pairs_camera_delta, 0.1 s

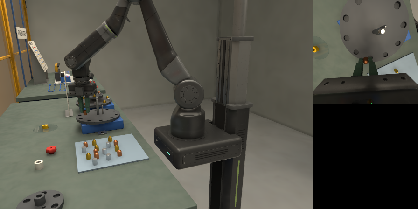R -323 26 1076, 2 96 26, 100 0 -9, 14. Base. Camera 417, -2 -96 -27

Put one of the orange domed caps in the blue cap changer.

position x=-7 y=-19 z=+54 rotation rx=+0.4 ry=+0.0 rz=+0.1 grip=-6
